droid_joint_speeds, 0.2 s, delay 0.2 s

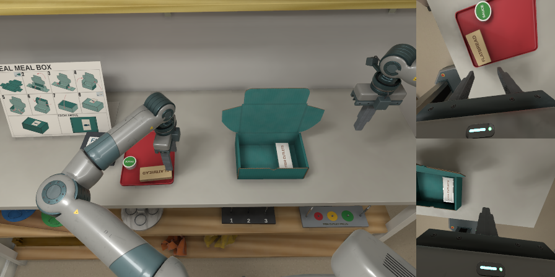R joints 127 40 -112 93 -63 92 -132, 609 -262 227, 0 0 -100, 0 -100 0, 0. L joints 99 59 -86 106 -82 99 -48, 567 364 105, 0 -1 -100, 99 -10 0, 69. Torso joints 608. Base. Camera -7 218 972, 61 1 -80, 0 -100 -1

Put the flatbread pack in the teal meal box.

[0.00, 0.00, 0.00, 0.00, 0.00, 0.00, 0.00, 1.00, -0.14, 0.08, -0.02, -0.04, -0.07, -0.11, 0.02, 0.46, 0.000, 0.000, 0.000, 0.00]
